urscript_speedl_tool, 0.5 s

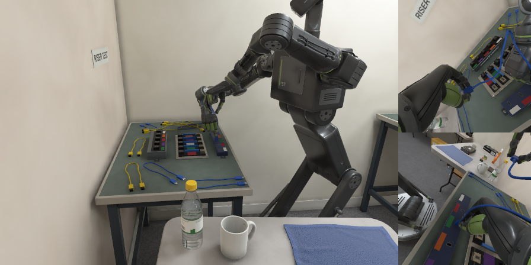R 79 490 1287, 19 98 0, 10 -2 -100, 0, tips 16 41 125, 16 55 126, 7 44 66, -10 41 60, -21 40 54. L 60 325 1136, -11 99 -12, 99 10 -7, 12, tips 14 -32 124, 23 -59 125, 6 -59 125, -10 -43 56, -22 -42 51. Base. Camera 553, 0 35 94, 100 1 0

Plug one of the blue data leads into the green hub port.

speedl(in_tool([-0.001, 0.006, -0.018, 0.01, 0.00, 0.00]), a=5) # right
rq_move(224) # right
set_thumb([-0.001, -0.044, 0.004]) # right
set_index([-0.004, 0.042, 0.003]) # right
set_middle([0.000, 0.000, 0.013]) # right
set_ring([0.000, -0.005, 0.008]) # right
set_little([-0.001, -0.002, 0.008]) # right
speedl(in_tool([0.000, -0.001, 0.000, 0.00, 0.00, 0.00]), a=5) # left
rq_move(255) # left
set_thumb([0.000, 0.000, 0.000]) # left
set_index([0.000, 0.000, 0.000]) # left
set_middle([0.000, 0.000, 0.000]) # left
set_ring([0.000, 0.000, 0.000]) # left
set_little([0.000, 0.000, 0.000]) # left
set_base([0.000, 0.000, 0.000])
